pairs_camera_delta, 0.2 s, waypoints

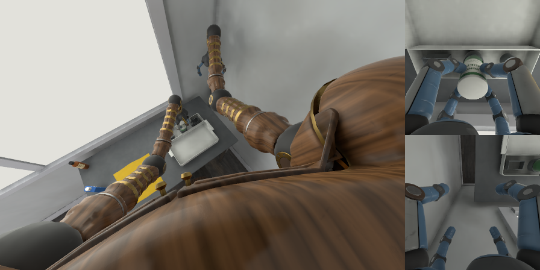R 62 -445 1004, 0 41 91, -99 -15 7, 134, tips 0 -77 179, 77 0 179, 0 77 179, -77 0 179. L -167 -96 1094, 1 40 92, -17 91 -39, 51, tips 0 35 177, 34 3 176, 0 -36 177, -36 3 177. Base. Camera 1087, 0 -41 -91

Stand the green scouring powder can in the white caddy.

R: position x=+0 y=+0 z=+0 rotation rx=+0.0 ry=+0.0 rz=+0.0 grip=-1 thumb thumb_x=+0 thumb_y=+0 thumb_z=+0 index index_x=+0 index_y=+0 index_z=-1 middle middle_x=+0 middle_y=+0 middle_z=-1 ring ring_x=+0 ring_y=+0 ring_z=-1 | L: position x=+0 y=+4 z=+9 rotation rx=-0.8 ry=-0.5 rz=+0.4 grip=-15 thumb thumb_x=+0 thumb_y=-23 thumb_z=-13 index index_x=-32 index_y=+3 index_z=-18 middle middle_x=-3 middle_y=+32 middle_z=-17 ring ring_x=+36 ring_y=+0 ring_z=-20 | base forward=+0 left=+0 turn_left=+0.0
